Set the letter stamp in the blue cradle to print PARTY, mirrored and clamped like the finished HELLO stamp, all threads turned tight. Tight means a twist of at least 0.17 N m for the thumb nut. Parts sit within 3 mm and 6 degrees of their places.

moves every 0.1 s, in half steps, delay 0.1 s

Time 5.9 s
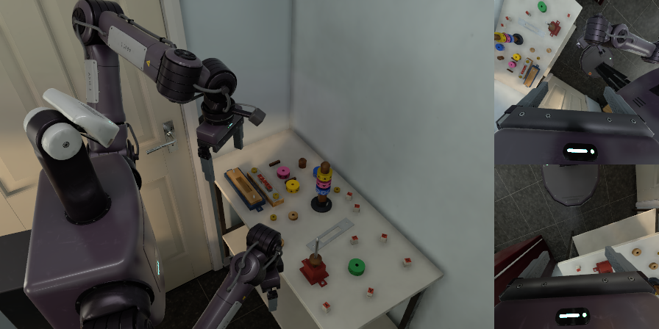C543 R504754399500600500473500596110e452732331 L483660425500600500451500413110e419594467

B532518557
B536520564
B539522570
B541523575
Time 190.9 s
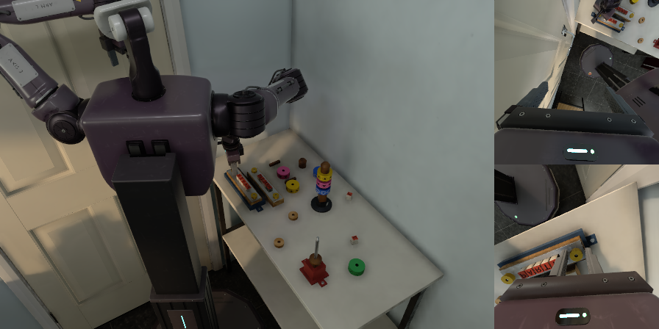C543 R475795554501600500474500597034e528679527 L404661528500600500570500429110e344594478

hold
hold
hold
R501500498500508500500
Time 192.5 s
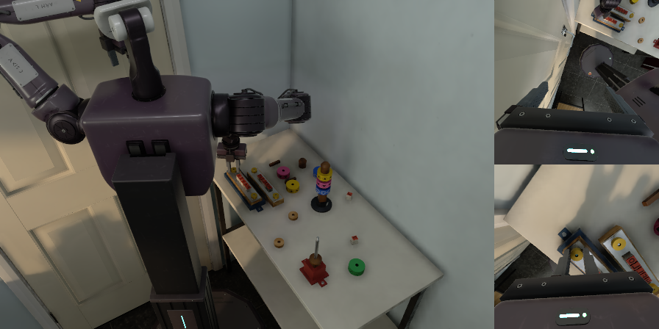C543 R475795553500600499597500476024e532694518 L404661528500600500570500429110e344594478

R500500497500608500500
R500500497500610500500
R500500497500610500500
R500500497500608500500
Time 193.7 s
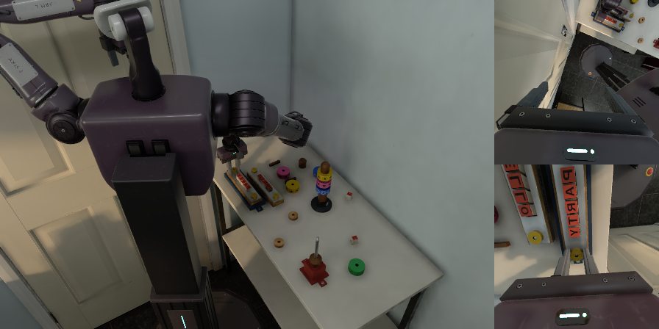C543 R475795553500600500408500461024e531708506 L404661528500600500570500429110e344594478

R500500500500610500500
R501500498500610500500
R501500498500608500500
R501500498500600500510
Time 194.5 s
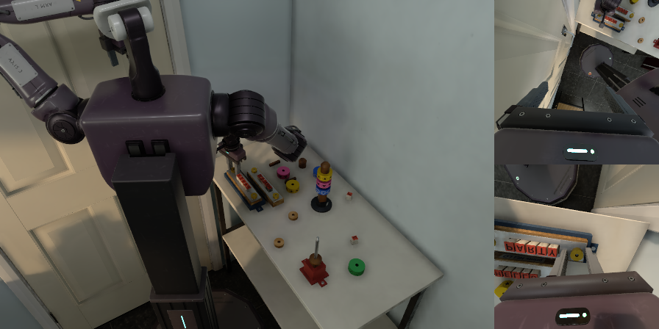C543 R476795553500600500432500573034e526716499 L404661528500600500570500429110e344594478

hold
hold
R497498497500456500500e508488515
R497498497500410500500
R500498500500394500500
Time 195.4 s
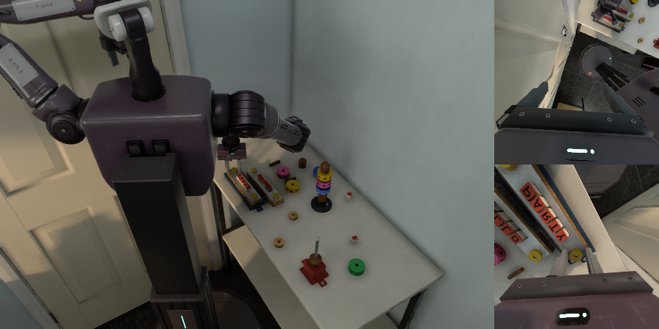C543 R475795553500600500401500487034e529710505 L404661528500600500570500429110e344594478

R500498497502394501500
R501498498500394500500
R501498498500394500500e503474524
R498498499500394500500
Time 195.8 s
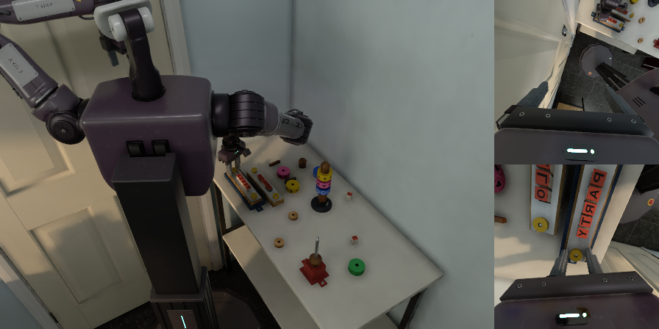C543 R475795553500600500441500419034e531706508 L404661528500600500570500429110e344594478

R498498499500394500500
R498498499500394500500
R501498498500394500500
R503498497500394500500
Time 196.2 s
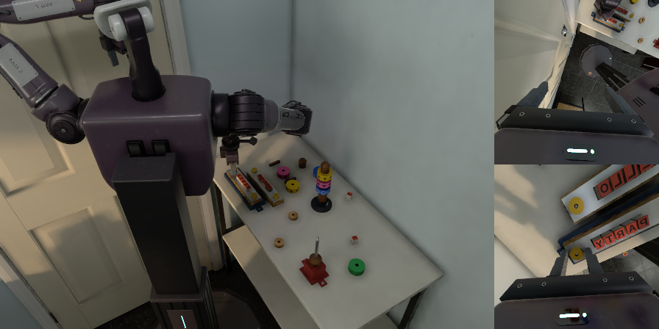C543 R475795553500600499519499402034e532701513 L404661528500600500570500429110e344594478

R500498497500394500500
R500500497500394500500
R498498499502394501500
R498498499502394501500e497472521
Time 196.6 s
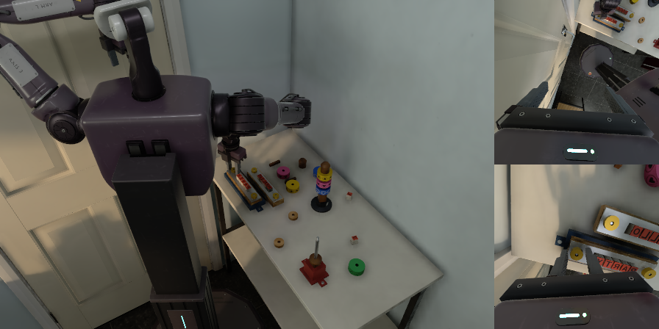C543 R475795553500600499584499446034e532696516 L404661528500600500570500429110e344594478

R501498498500394500500
R501498498500394500500
R500498497500394500500
R500498497500394500500
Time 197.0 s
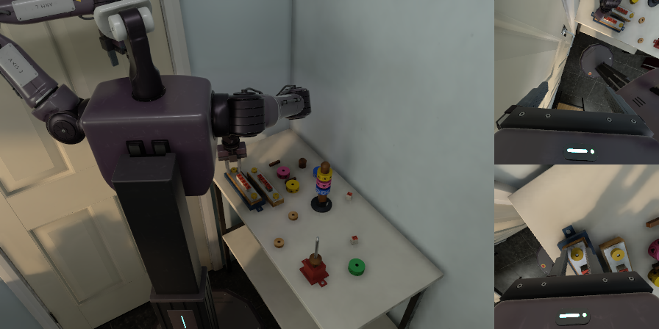C543 R475795553500600500597500524034e532690520 L404661528500600500570500429110e344594478

R498498499500394500500
R498498499500394500500
R501500498500402500466
R501500498500438500500
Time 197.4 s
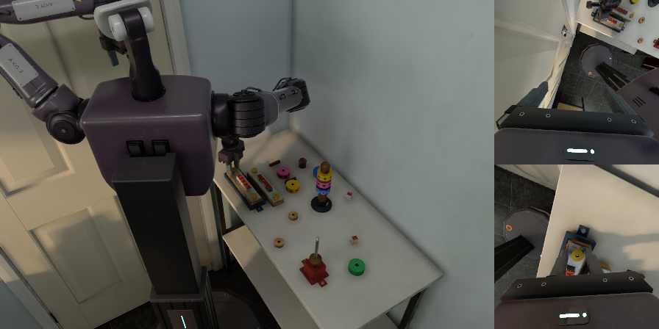C543 R475795553501600500549500587034e530685524 L404661528500600500570500429110e344594478

hold
R500498497
hold
hold
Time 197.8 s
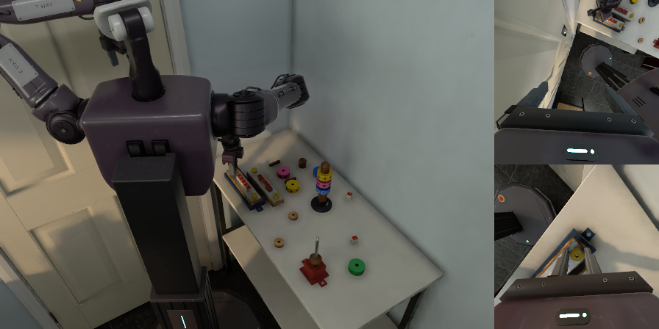C543 R475795553501600500524500597025e529683525 L404661528500600500570500429110e344594478

R500498497500508500500
R500498497500544500500
R500498497500586500500
R500498497500604500500
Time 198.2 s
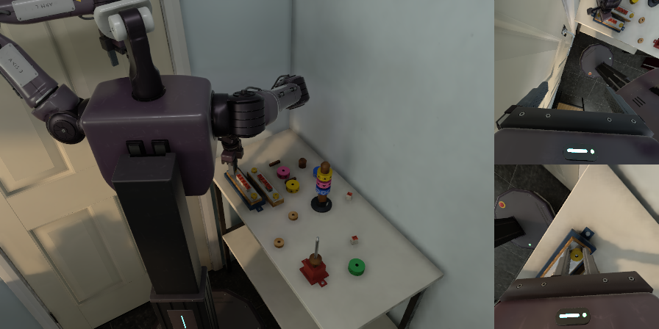C543 R475795553501600500538500593024e530684524 L404661528500600500570500429110e344594478

R501498498500606500500
R503498497500606500500
R500498497500606500500e503520487
R500500497500606500500
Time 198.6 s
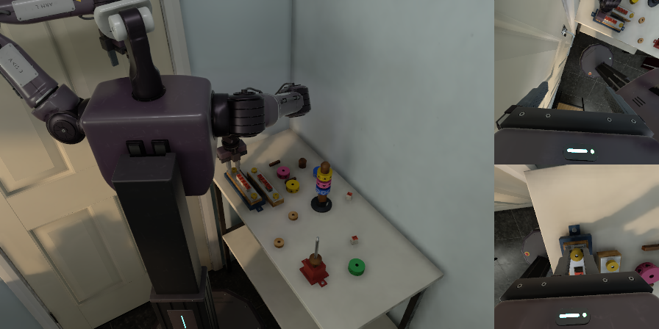C543 R475795554500600499593500537024e531690520 L404661528500600500570500429110e344594478

R500498497500606500500
R500498497500608500500
R500498497500608500500
R500498497500606500500
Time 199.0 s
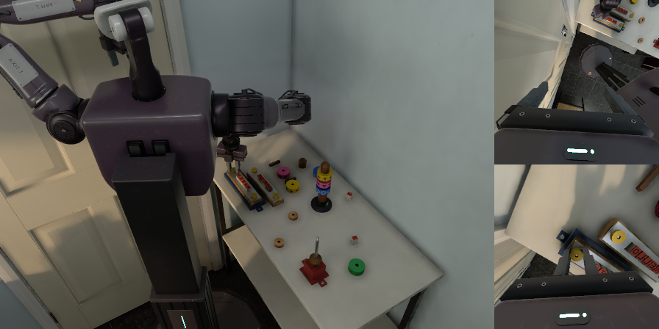C543 R475795553500600499591500458024e532695517 L404661528500600500570500429110e344594478

R500498497500606500500
R500498497500606500500
R498498499500606500500
R497498497500606500500e494516489
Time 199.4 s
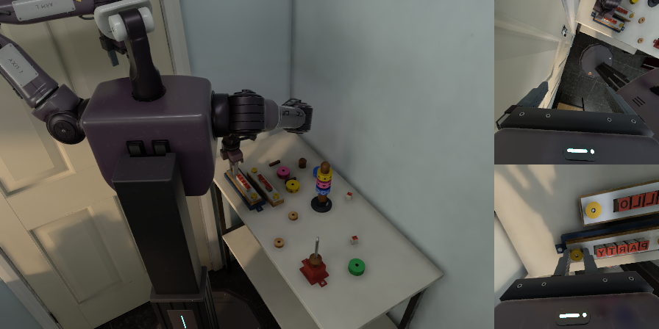C543 R475795553499600500532500405024e532700513 L404661528500600500570500429110e344594478

R498498499500606500500
R498498499500606500500
R500498497500608500500
R500498497500608500500
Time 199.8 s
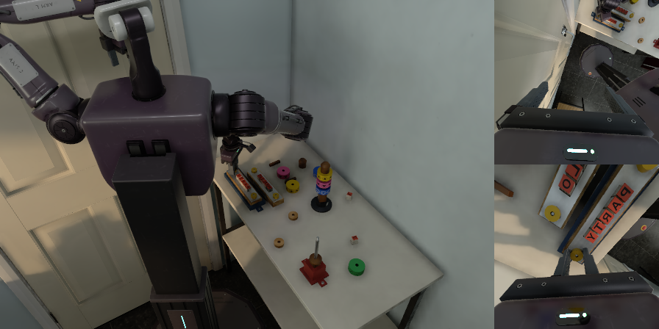C543 R475795553500600500444500417024e531706508 L404661528500600500570500429110e344594478

R500498497500606500500
R498498499500606500500
R498498499500600500500
R498498499500562500500
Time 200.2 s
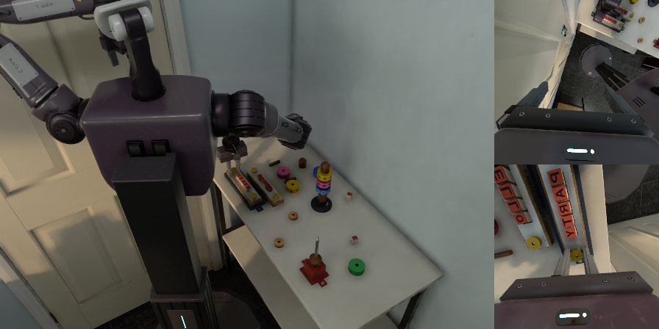C543 R475795553500600500404500474024e530710505 L404661528500600500570500429110e344594478

R500500497500522500500
hold
hold
R500500497500502500510
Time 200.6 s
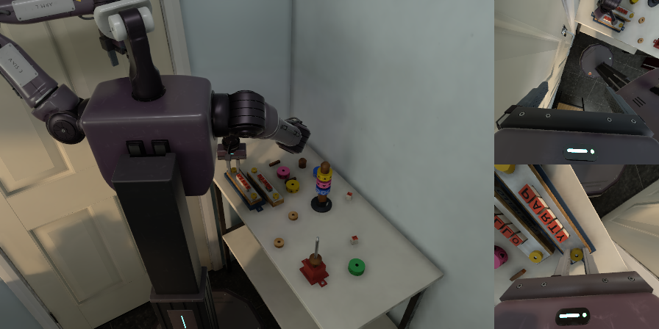C543 R475795553500600500400500501024e529711504 L404661528500600500570500429110e344594478

R500500497500502500508
hold
hold
hold
hold
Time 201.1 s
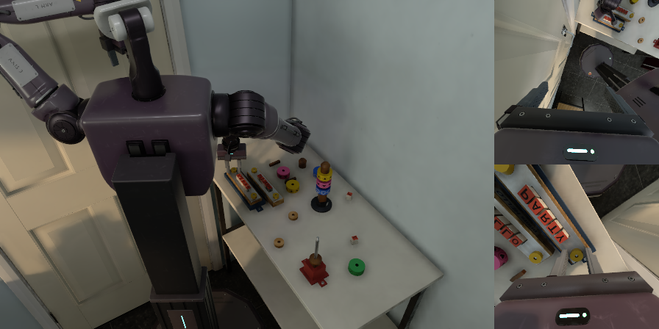C543 R475795553500600500400500502031e529711504 L404661528500600500570500429110e344594478

R500490497
R498478499e506488511
R500476500e508484515
Re503490508
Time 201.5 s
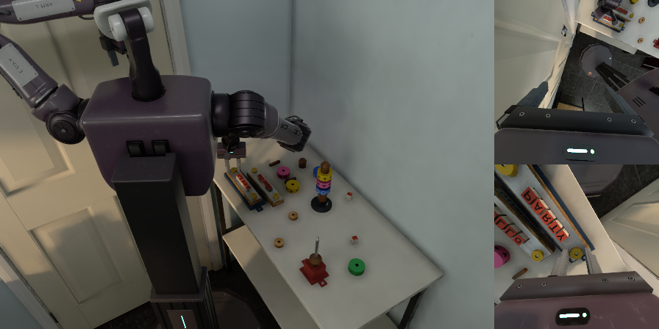C543 R475792553500600501400500502032e529710504 L404661528500600500570500429110e344594478

hold
hold
R500498497500498500481
hold
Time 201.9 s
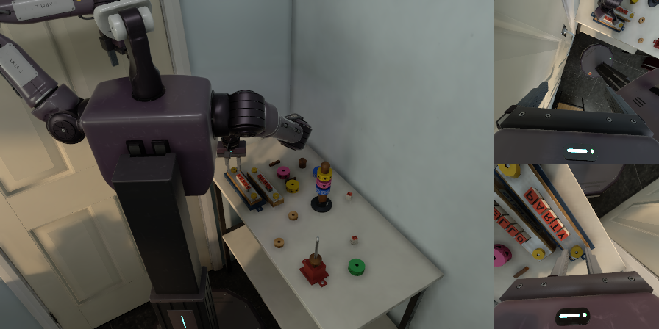C543 R475792553500600500400500502032e530709505 L404661528500600500570500429110e344594478

hold
hold
hold
hold
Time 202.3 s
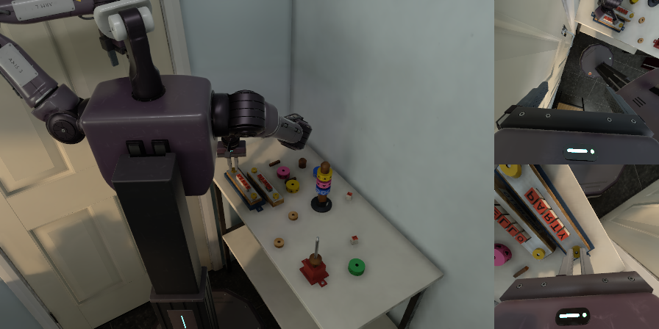C543 R475791553500600500400500501013e530709505 L404661528500600500570500429110e344594478

R500502500
R500506500
R500508497
R500510497
R500512497
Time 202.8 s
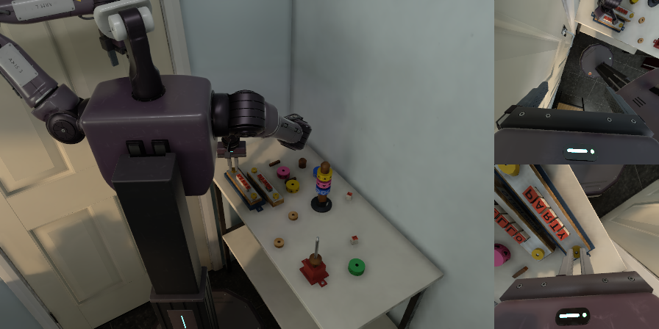C543 R475792554500600500400500501013e530709505 L404661528500600500570500429110e344594478

hold
hold
R500514497
R500516497500506500500
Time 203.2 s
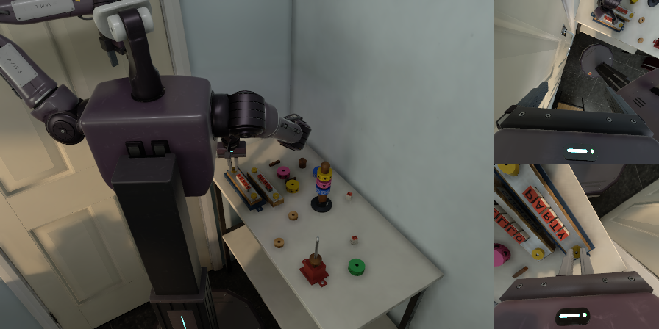C543 R475792554500600500400500501013e530709505 L404661528500600500570500429110e344594478

R501516496500530500500
R501516496500556500500
R498516496500566500500
R498516496502570501500
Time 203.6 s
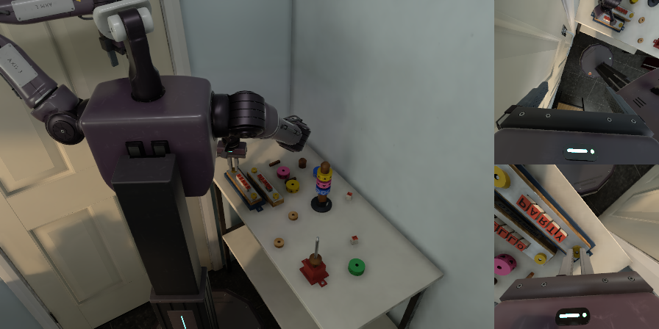C543 R475792554500600500402500522012e529711504 L404661528500600500570500429110e344594479

R500516497502572501500
R498514496500566500500
R497508495500542500500
R497502495
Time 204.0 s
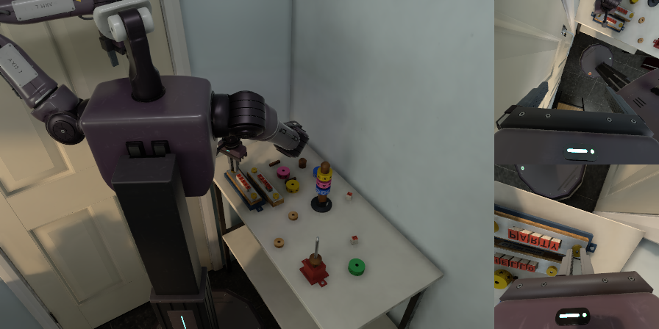C543 R476792554500600500425500567012e527714502 L404661528500600500570500429110e344594479

R495494496
R497488497
R500488497
hold
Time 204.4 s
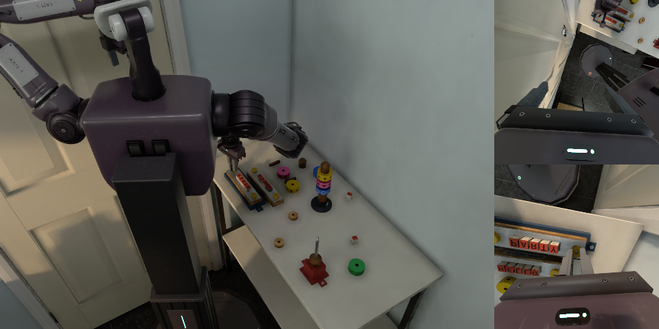C543 R475791554500600500430500571013e527714501 L404661528500600500570500429110e344594478

hold
hold
R500490497500486500540e505490512
R498478499500470500540e516474524
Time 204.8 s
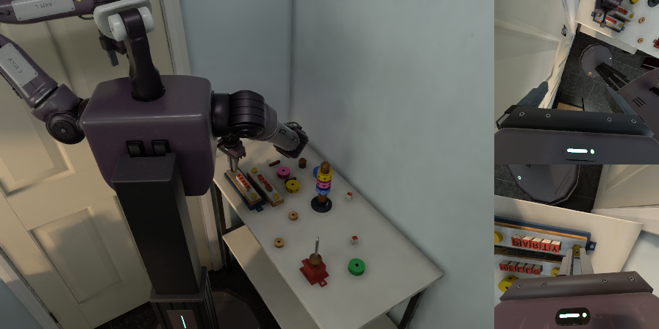C543 R475791553500600500429500570013e528713502 L404661528500600500570500429110e344594478

R496464499500454500540e524454540
R491452495500440500540e524440548
R485444490500432500540e522432551
R479440484500430500534e513430552
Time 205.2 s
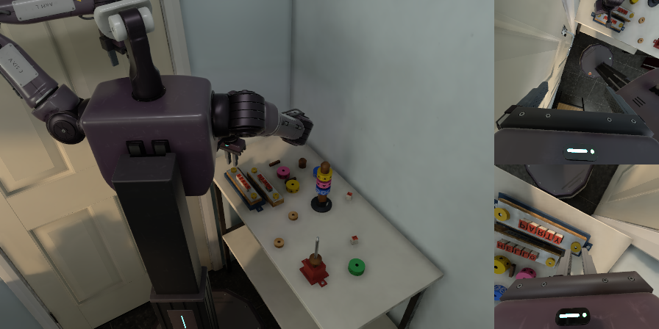C543 R474783553500600501410500544026e532705509 L404661528500600500570500429110e344594478

R476440482500430500500e505430549
R473440482498432499500e497432546
R476438485498438499500e494434540
R479440487500446500500e494436534
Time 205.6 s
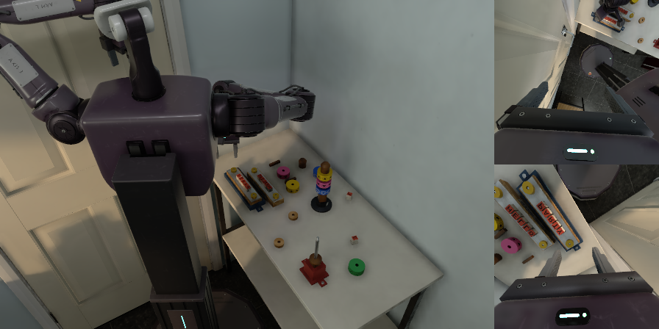C543 R469770550500600501400500492060e534689519 L404661528500600500570500429110e344594478

R484454488500460500500e492446527
R489468491500472500500e494460519
R494482495499486502500e496476510
Re497494503
